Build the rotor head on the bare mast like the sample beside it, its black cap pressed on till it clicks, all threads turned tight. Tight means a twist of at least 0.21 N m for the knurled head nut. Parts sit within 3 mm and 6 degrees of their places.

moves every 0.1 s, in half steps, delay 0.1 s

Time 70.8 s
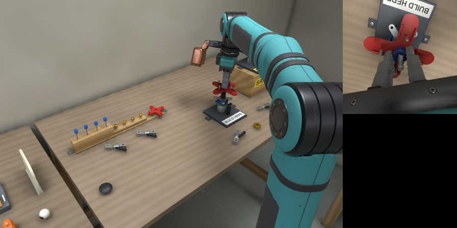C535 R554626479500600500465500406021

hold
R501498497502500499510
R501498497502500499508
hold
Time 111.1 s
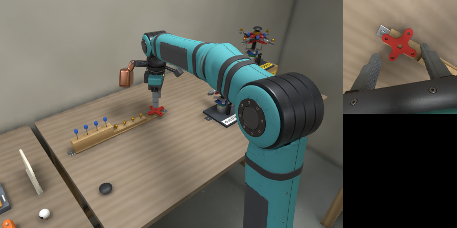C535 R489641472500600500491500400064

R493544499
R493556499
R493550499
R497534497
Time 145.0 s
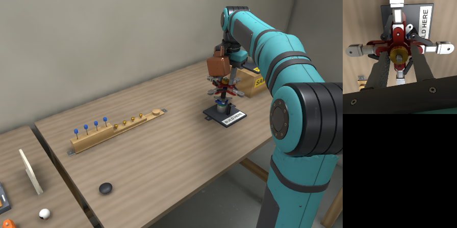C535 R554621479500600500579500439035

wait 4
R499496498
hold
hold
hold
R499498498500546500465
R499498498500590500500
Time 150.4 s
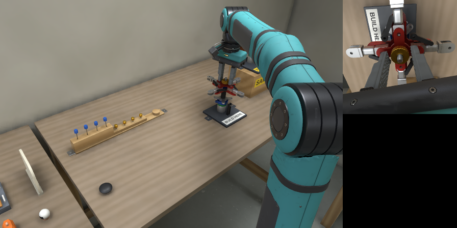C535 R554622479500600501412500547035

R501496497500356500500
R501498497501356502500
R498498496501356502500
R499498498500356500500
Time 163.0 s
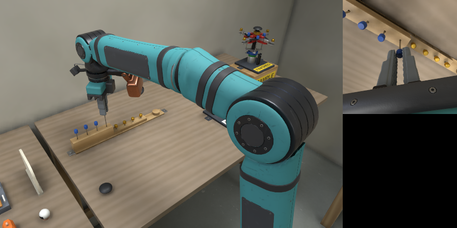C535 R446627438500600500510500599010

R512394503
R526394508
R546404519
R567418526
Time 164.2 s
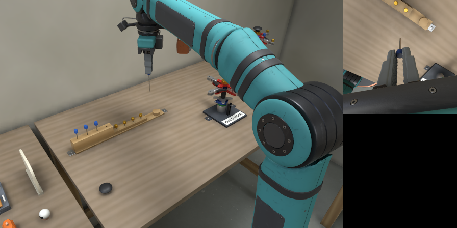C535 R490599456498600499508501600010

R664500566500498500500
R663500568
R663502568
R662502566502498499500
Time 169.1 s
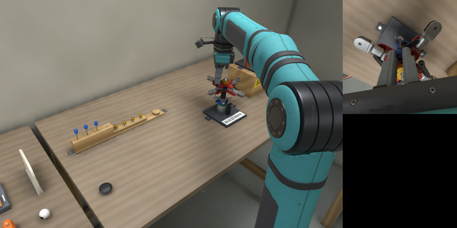C535 R546623480497600499507501600010

R499498498500500500510
R499498498500500500506
hold
hold
hold
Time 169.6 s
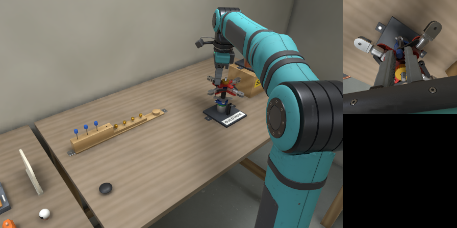C535 R546623480497600499507501600016

hold
R496476495
R488456492500500500504
R462444480
R434448466502500499505
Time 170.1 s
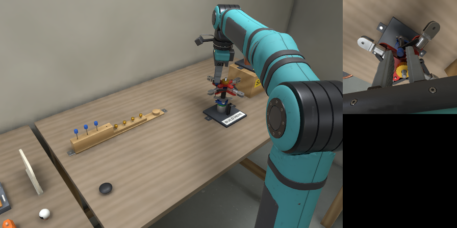C535 R544618479497600499507501600020

R396464451
R371478440502500499504
R355494432500502500500
R349504430500502500504
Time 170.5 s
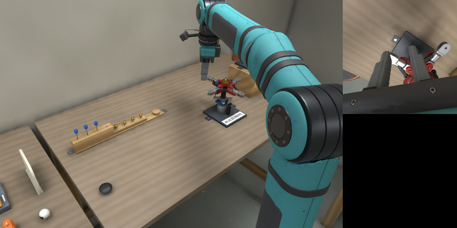C535 R526614471498600500507500600029

R347508429
R347510429500502500500
R345510430
R345510430500502500500
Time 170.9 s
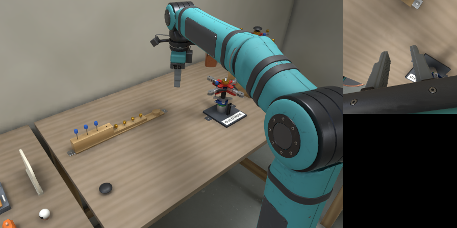C535 R501616460499600500508500600033

R345510430
R347510429500502500500
R347510429
R347510429498502501500
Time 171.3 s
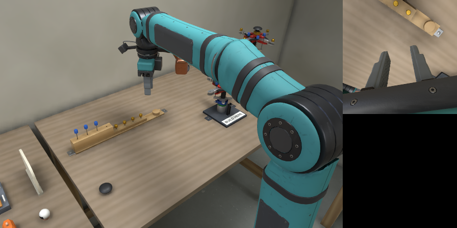C535 R477617449500600501509499600033

R345510430498502501500
R346514432
R353520433
R366526438
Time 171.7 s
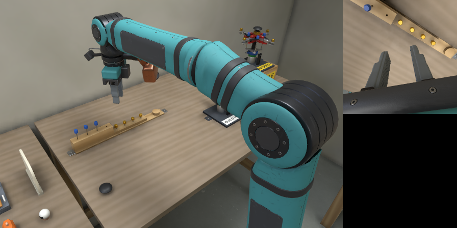C535 R452620439500600500510500599033

R397536453
R432540467
R464532484
R488516492500500500500
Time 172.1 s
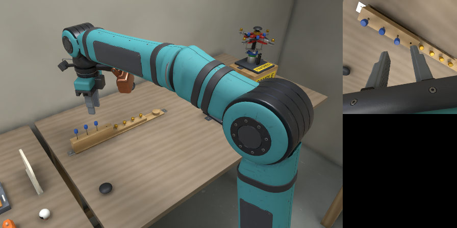C535 R438626432500600500510500599033

hold
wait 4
R503498501
hold
hold
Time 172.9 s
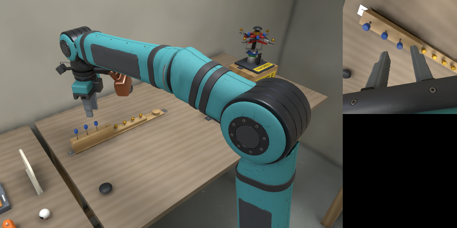C535 R438627432500600500510500599033

hold
R507520497
R511542495
R511554495
R509550496
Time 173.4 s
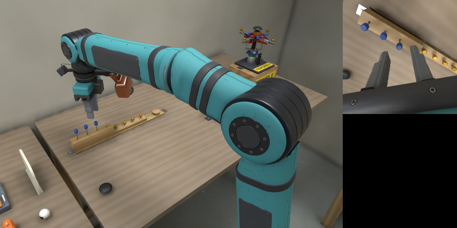C535 R439630432500600500510500599033

R505534498
R504522498
R502510499
hold
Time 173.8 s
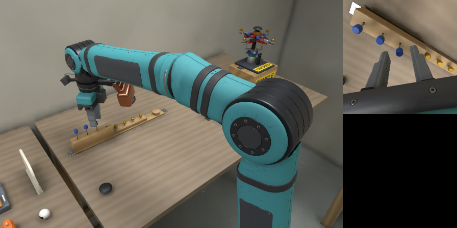C535 R439637432500600500510500599033

hold
R502498499500500500466
hold
hold
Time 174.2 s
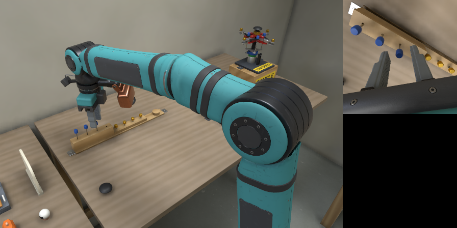C535 R439637432500600500510500599019

hold
hold
hold
R502482499
R502468499
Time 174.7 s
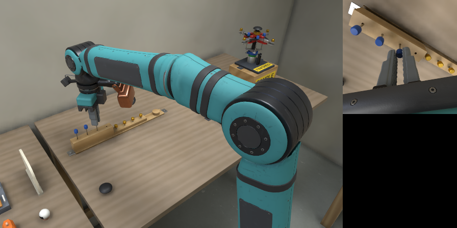C535 R439637432501600500510500599010

R502448499
R502434499
R502418499
R506406499
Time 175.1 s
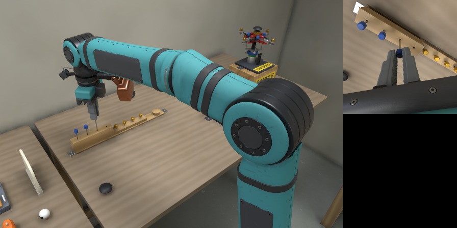C535 R439628432500600500510500599010

R523404507
R549408515
R584420530
R616434542
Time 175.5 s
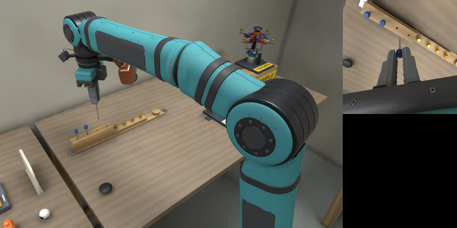C535 R445613434500600500510500599010

R640448552
R656458556500500500500
R661466558500498500500
R662468560
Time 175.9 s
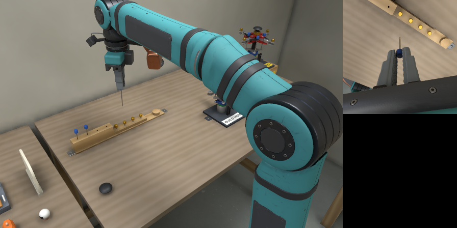C535 R468606443499600500510501600010

R662470560499498498500
R662470560
R661470558
R663468558501498497500
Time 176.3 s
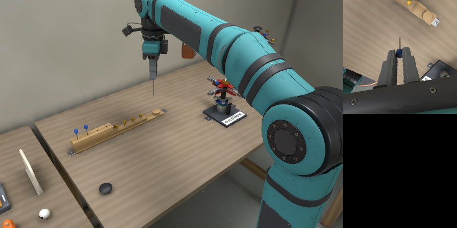C535 R494601452499600499509501600010

R663468558
R662468560501498497500
R662470560
R662472560499498498500
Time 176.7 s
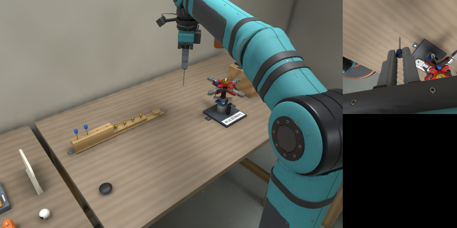C535 R520596462500600499508501600010

R661472558
R658474557499498498500
R649484553
R634500548
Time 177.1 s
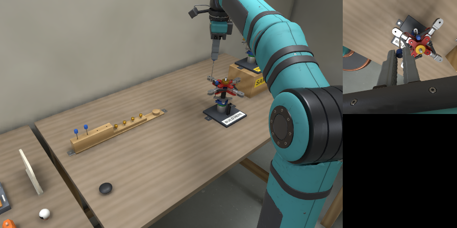C535 R545592471500600498507502600010

R611524541
R587546531
R557560520
R533562509
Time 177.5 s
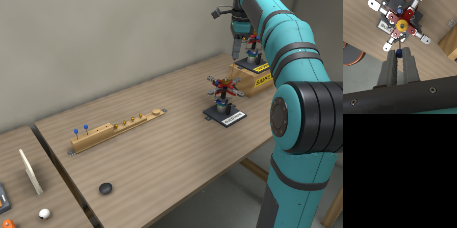C535 R561598477500600498507502600010

R515544504
R504524500
hold
hold
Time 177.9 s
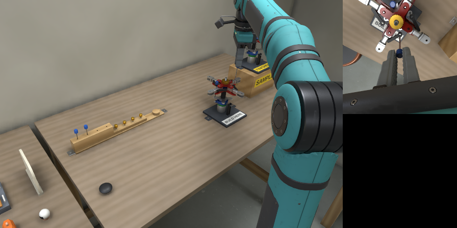C535 R563604478501600498507502600010

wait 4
R498496495
hold
hold
hold
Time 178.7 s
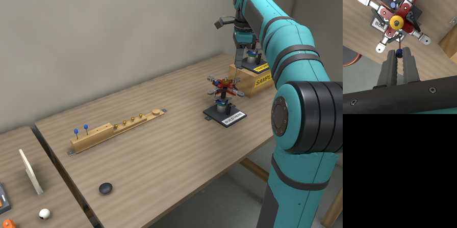C535 R562604478501600498507502600010

hold
R499502498
R499508498
R499514498
R501518497
R501512497
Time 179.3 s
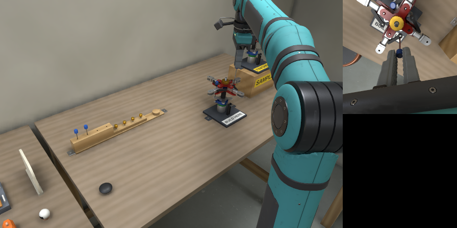C535 R562606478501600498507502600010

hold
hold
hold
R498520496502500499500
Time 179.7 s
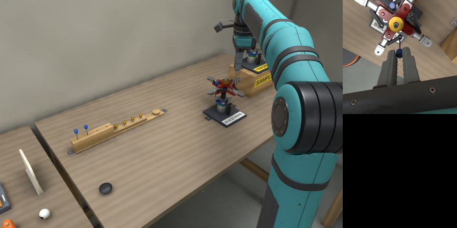C535 R562607478501600498507502600010

R498540496504500498500
R498562496
R500564496
R500558496
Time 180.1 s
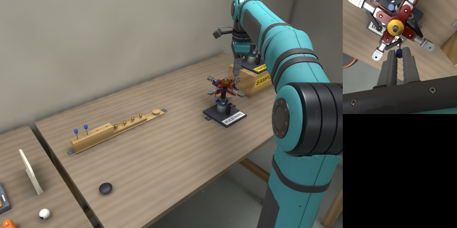C535 R562615478501600499507500600010

R500546496
R501530497
R501520497
R499510498
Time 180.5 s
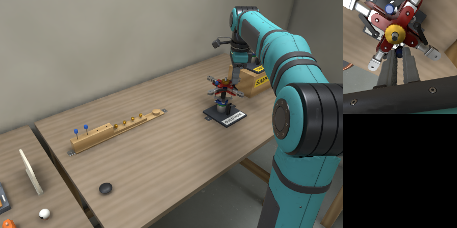C535 R562622478501600500507500600010

hold
hold
hold
R501498497500500500510
R501498497500500500506
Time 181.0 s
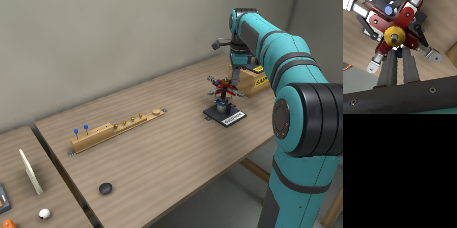C535 R562623478501600500507500600010

hold
hold
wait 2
R498474495
R492452493502500499504
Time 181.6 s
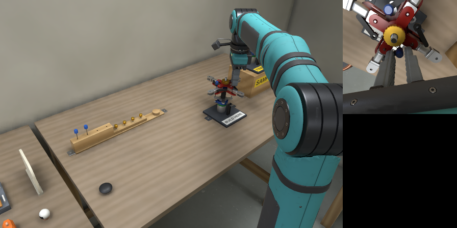C535 R562623478501600499507500600016

R474434486502498499500
R450432477502496499503
R415446464500492500500
R386464453500488500503
